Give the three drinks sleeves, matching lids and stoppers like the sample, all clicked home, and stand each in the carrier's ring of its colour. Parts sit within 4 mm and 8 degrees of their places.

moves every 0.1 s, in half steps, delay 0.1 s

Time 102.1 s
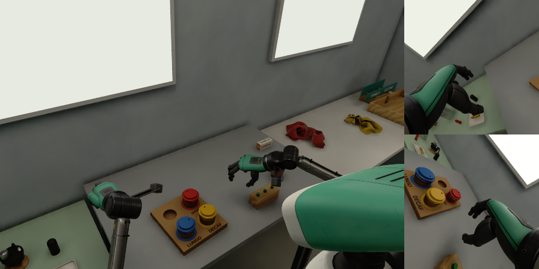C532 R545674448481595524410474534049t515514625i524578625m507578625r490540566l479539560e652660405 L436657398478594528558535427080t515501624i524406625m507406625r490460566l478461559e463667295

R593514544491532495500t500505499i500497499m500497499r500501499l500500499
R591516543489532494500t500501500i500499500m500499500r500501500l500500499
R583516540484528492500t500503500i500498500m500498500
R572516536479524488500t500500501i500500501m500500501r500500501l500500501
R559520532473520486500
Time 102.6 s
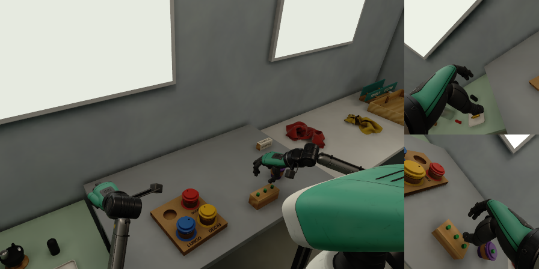C532 R569678459491598517422482560042t515518624i524575625m507575625r490541566l479539559e667646398 L437657398478594528558535427080t515501624i524406625m507406625r490460566l478461559e463667295

R546522527472516488500t500499500m500501500
R524516515482508491500
hold
R501500498499500497500
hold
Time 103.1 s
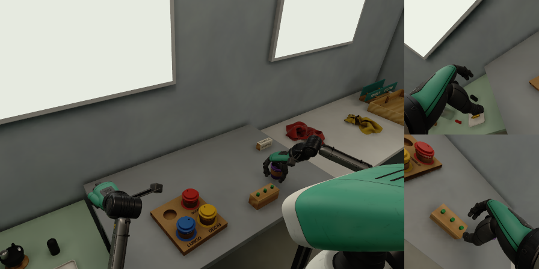C532 R579682464500600500428500570043t515518625i524575626m507576625r490540566l479539560e666646400 L436657398478594527558535427080t515501624i524406625m507406625r490460566l478461559e463667295

hold
hold
hold
R500498500
R500502500t500503500i500495500m500497500
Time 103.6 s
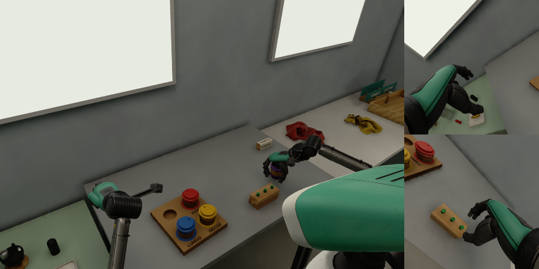C532 R579682463500600500429500570043t515518625i524575626m507576625r490540566l479539560e666646400 L436657398478594527558535427080t515501624i524406625m507406625r490460566l478461559e463667295

R500524500t500509500i500493500m500491500
R499548502t500511500i500493500m500489500
R499554502t500505500i500493500m500494500
R499546502t500504500m500496500
R498534499t500504499i499495499m500498499r500500499l500500499
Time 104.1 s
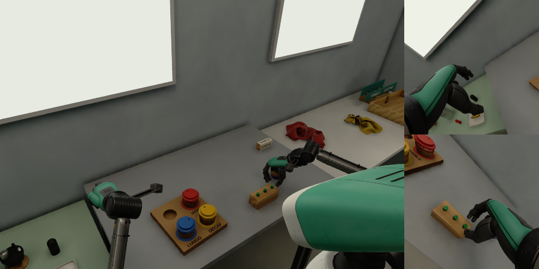C532 R579689464500600500428500570024t515527625i524567626m507566625r490540566l479539560e665649399 L436657398478594527558535427080t515501624i524406625m507406625r490460566l478461559e463667295

R499522497t500502500i500499500m500499500r499500500
R500510500
Ri500501500
Ri500502500
Rt499499500r501500500
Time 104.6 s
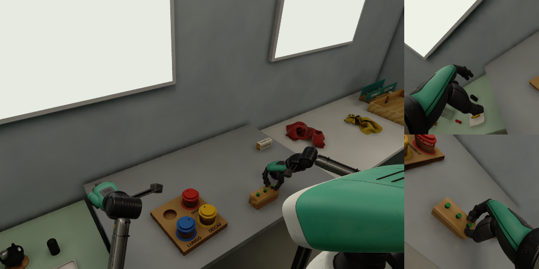C532 R578694464500600501428500570019t516530624i524563626m507565625r489540566l478539559e665650399 L437656398478594528558535427080t515501624i524406625m507406625r490460566l478461559e463667295

hold
Rt499501500i500499500m500498500
R502500501t499504500i500495500m500495500
R502496501m500495500
R500496500t500505500i500495500m500494500
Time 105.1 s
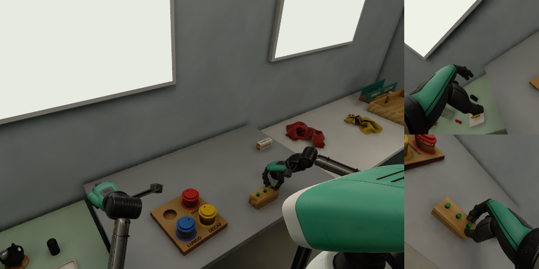C532 R578694464500600500428500570017t515530624i523563626m507563626r490540566l478539559e665650399 L436657398478594528558535427080t515501624i524406625m507406625r490460566l478461559e463667295

Rt500504500i500495500m500494500
Rt500502500i500495500m500494500
Rt500499500i500494500m500499500
Ri500494500
Rt500506498i500499499m499497498
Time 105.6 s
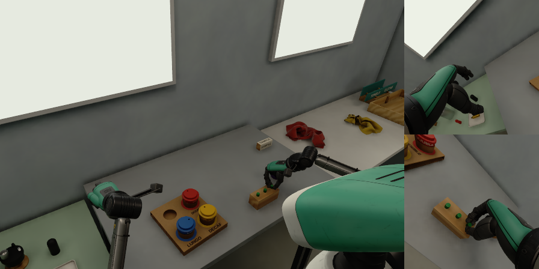C532 R578694464500600500429500570007t515533625i524555626m507556626r490540566l478539559e665650399 L436657398478594528558535427080t515501624i524406625m507406625r490460566l478461559e463667295

Rt501510498i499499499m499495498r500500497l501501498
Rt501508498i499501499
Ri499498499r500500497l501500497
Rr500500497l500500498
Rl500500498
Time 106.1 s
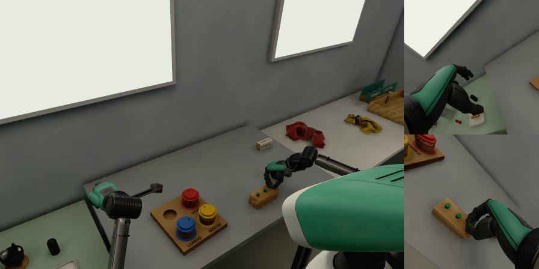C532 R578694464500600500429500570005t515535624i523555626m506556626r491540563l479540557e665650399 L436657398478594527558535427080t515501624i524406625m507406625r490460566l478461559e463667295

R500498500r499500497l500501498
R500482500
R500458500
R496430499t499506498r500501499l500500499
R489412496
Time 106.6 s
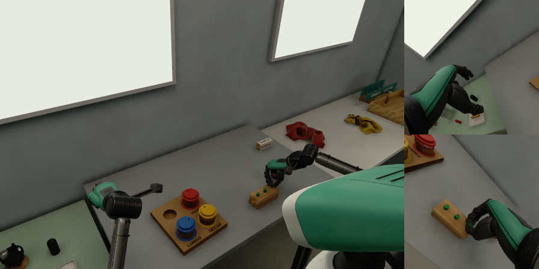C532 R578690464500600500429500570005t515535624i523554626m506555626r490540560l479540554e665649399 L437657398478594527558535427080t515501624i524406625m507406625r490460566l478461559e463667295

R462418493
R427442489499498502500
R404464485500496500500r500501499
R393474483500496500500
R392480483500496500500
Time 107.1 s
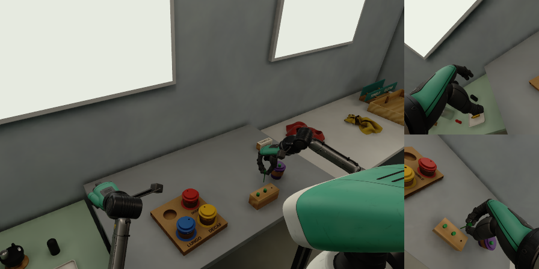C532 R566673462500600500428500569005t515535624i523554625m506555626r490541559l478540553e653654407 L437657398478594527558535427080t515501624i524406625m507406625r490460566l478461559e463667295

R392486481500496500500
R394490481502496501500
R394492481502496501500
R394494481502496501500
R394494481500496500500t500508498i500497499m500495498l500501499
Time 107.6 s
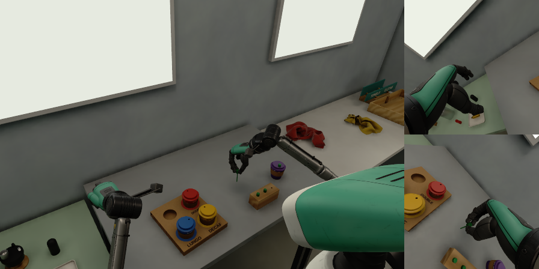C532 R537669458500600500425500566005t515535624i523554625m506555626r490542558l478540553e627659416 L437657398478594527558535427080t515501624i524406625m507406625r490460566l478461559e463667295

R393496483499496502500r500501499
R392496483501496503500r500501498l500501498
R394498481i499496498m500494497
R394500481502496501500
R406504483
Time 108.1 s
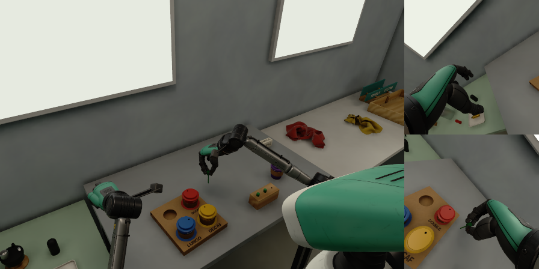C532 R509668453500600500423500564004t515535624i524554625m506555626r490543557l478541551e602656417 L436657398478594527558535427080t515501624i524406625m507406625r490460566l478461559e463667295

R420510486
R451510493
R480506497
Ri499498500
R504500501499498502500t499506498i499499500m500496498
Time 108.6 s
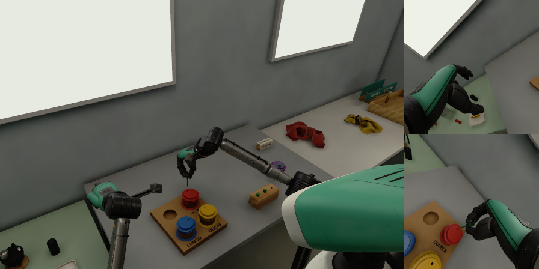C532 R492670450501600500422500563004t515535624i524553625m507555625r490543556l478542551e587652414 L436657398478594527559535427080t515501624i524406625m507406625r490460566l478461559e463667295

Rr500500501l501500501
hold
Rr500499501
hold
hold
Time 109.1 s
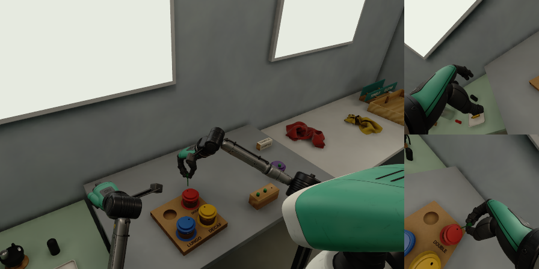C532 R492670451500600500421500562005t515535624i523554625m507556626r490542557l479542552e588653414 L436657398478594527558535427080t515501624i524406625m507406625r490460566l478461559e463667295

hold
hold
hold
hold
hold
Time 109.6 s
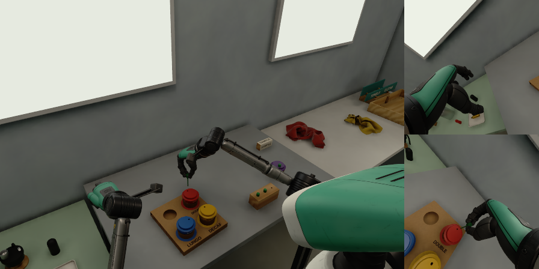C532 R492670451500600500421500562005t515535624i523554625m507556626r490542558l479541552e588653414 L436657398478594527558535427080t515501624i524406625m507406625r490460566l478461559e463667295

hold
R500512494
R500526487
R501528490
R501518496
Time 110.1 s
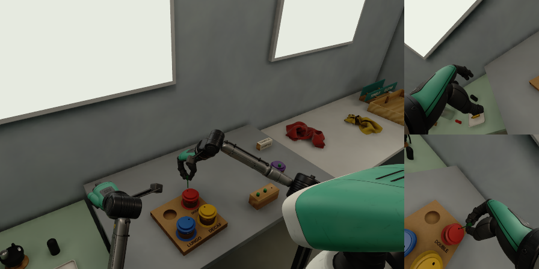C532 R492673449500600500421500562005t515535624i523554625m507556626r490542558l479541552e588654413 L436657398478594527558535427080t515501624i524406625m507406625r490460566l478461559e463667295

R501514503
R501512504
R501510504
R499510502
R500510500t501507498m499494497l500499501
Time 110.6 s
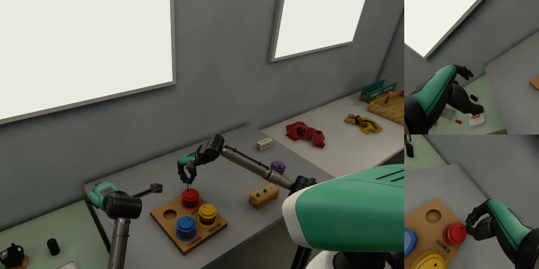C532 R492676450500600500421500562005t514535624i523554625m507556625r490542558l479541552e589656413 L436657398478594528558535427080t515501624i524406625m507406625r490460566l478461559e463667295

Rt501508498i500498499
Rr499501499l500500499
hold
hold
R502494501t500508498r500501499l500501499
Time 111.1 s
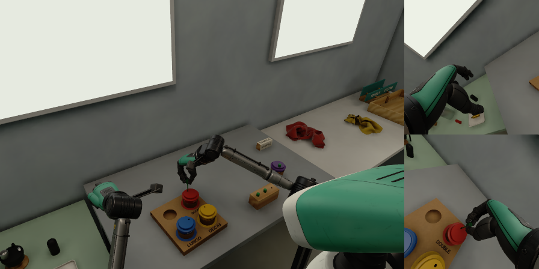C532 R492677450499600500421499562004t515535624i524554625m506555625r490543557l478541552e589656413 L437657398478594528558535427080t515501624i524406625m507406625r490460566l478461559e463667295

R502478501e500484506
R499470504
R499472504t500506499i500499500m500495499
R501484503r500499501l501499501
R502492501m500495498
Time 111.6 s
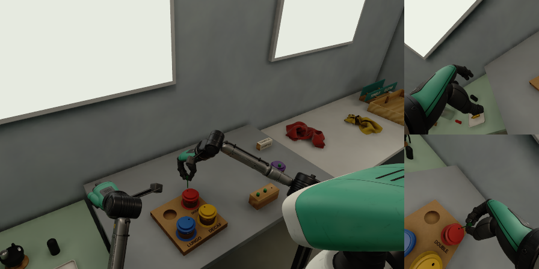C532 R492672450500600500421500562005t515535624i524554625m506555625r490543556l478542551e588653414 L436657398478594527558535427080t515501624i524406625m507406625r490460566l478461559e463667295

Rr500499502l501499502
hold
hold
hold
hold
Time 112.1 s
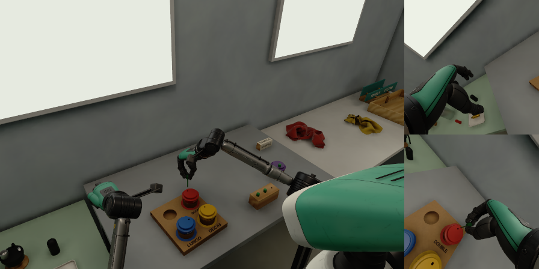C532 R492671450500600500421500562005t515535625i524554625m507555626r490542558l479541553e588653414 L436657398478594527558535427080t515501624i524406625m507406625r490460566l478461559e463667295

R499510497
R499520496
R499522496
R500516500
R501512503
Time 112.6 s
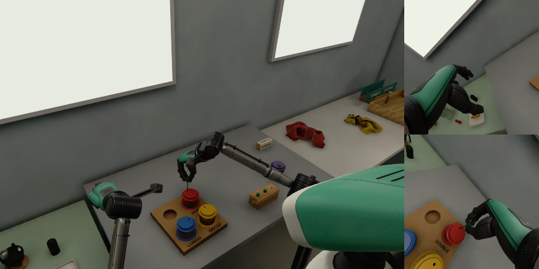C532 R492674450500600500422500562005t515535625i524554625m507555626r490542558l479541553e589654413 L436657398478594527558535427080t515501624i524406625m507406625r490460566l478461559e463667295

R501512504
R501512503
R500512500
hold
hold
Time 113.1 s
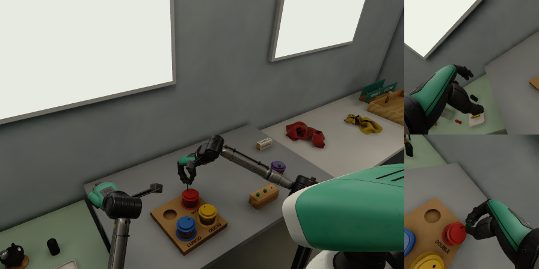C532 R492678450500600500421500562005t515535625i524554625m507555626r490542558l479541553e589656413 L436657398478594527558535427080t515501624i524406625m507406625r490460566l478461559e463667295

hold
hold
hold
R500514500
R501530498
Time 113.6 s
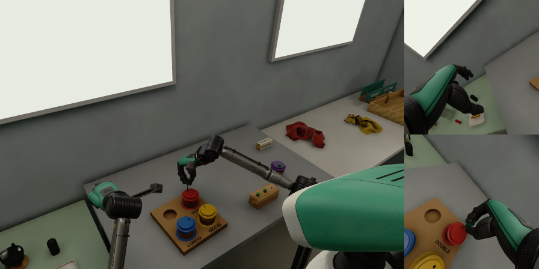C532 R492678450500600500421500562005t515535625i524554625m507555626r490542558l479541553e589656413 L436657398478594527558535427080t515501624i524406625m507406625r490460566l478461559e463667295

R501538498
R501536498
R501528498
R503518499
R503508499
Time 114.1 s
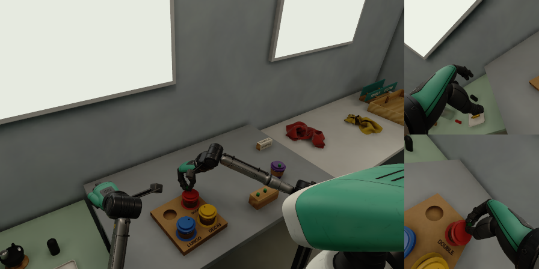C532 R492686450500600500421500562005t515535625i524554625m507555626r490542558l479541553e590659411 L436657398478594527558535427080t515501624i524406625m507406625r490460566l478461559e463667295

R500502500
hold
Rt499507497
Rt499508497m499495497
Rr500500499l500500499
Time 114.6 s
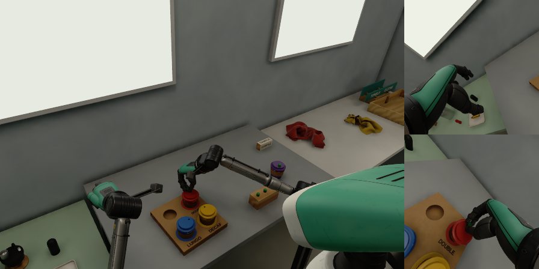C532 R492687450500600500422500562005t515535625i524554625m507555626r490542558l479541553e590660411 L436657398478594528558535427080t515501624i524406625m507406625r490460566l478461559e463667295

R500500500t500503499m500498499
R500496500t500499501i500501500m501500501r500500501l500500501
Rt500498500m501501500r500500501l500500501
R500496500t500498500i500502500m500502500
R502484501t500498500i500503500m500503500
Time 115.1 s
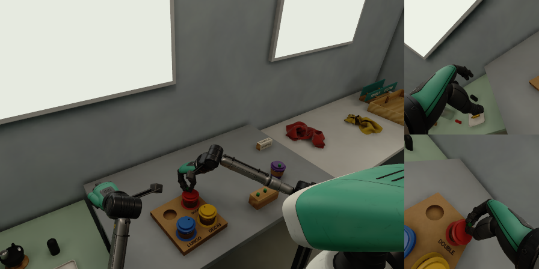C532 R492687450500600500422500562007t515533625i524555625m507556626r490542559l478541553e590660411 L436657398478594527558535427080t515501624i524406625m507406625r490460566l478461559e463667295

R501466503t500496500i500506500m500505500
R501468503t500498500i500506500m500505500r500500502l501499502
R500484500l501498503
Rt500501500l501499503
Rr500500502l501499503
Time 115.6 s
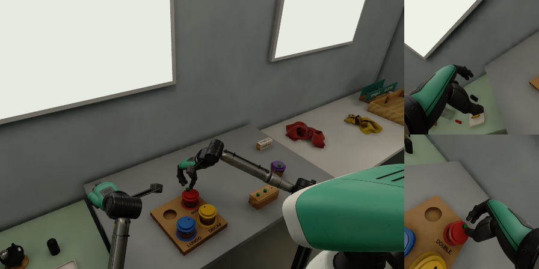C532 R492682450500600500422500562017t515530625i524561625m507562626r490542560l479540555e590658412 L436657398478594528558535427080t515501624i524406625m507406625r490460566l478461559e463667295

Rl500500502
Rt500503500i500499500m500498500r500498505l500500503
R500500500t500506500i500495500m500494500
R500502500t500506500
R500504500t500506500i500495500m500494500
